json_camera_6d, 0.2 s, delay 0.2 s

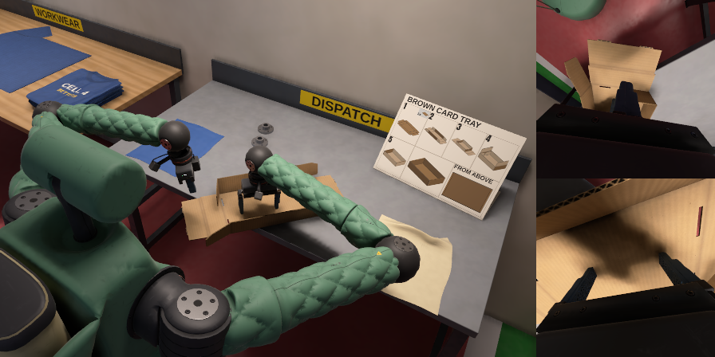R -31 99 1472, -2 76 66, -98 13 -17, 110. L -241 32 1370, 12 73 67, -18 -64 74, 0. Base. Camera 1054, 2 -76 -65
{"right": {"position": [-0.031, 0.099, 1.472], "rotation": [0.216, 0.643, -0.735, -0.976, 0.128, -0.175], "gripper": 0.110}, "left": {"position": [-0.241, 0.032, 1.370], "rotation": [-0.975, 0.215, -0.055, -0.184, -0.645, 0.742], "gripper": 0.000}, "base": [0.000, 0.000, 0.000]}

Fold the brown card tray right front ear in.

{"right": {"position": [-0.045, 0.108, 1.473], "rotation": [-0.075, 0.652, -0.755, -0.997, -0.062, 0.046], "gripper": 0.110}, "left": {"position": [-0.252, 0.028, 1.377], "rotation": [-0.910, 0.326, -0.257, -0.410, -0.605, 0.683], "gripper": 0.000}, "base": [0.000, 0.000, 0.000]}
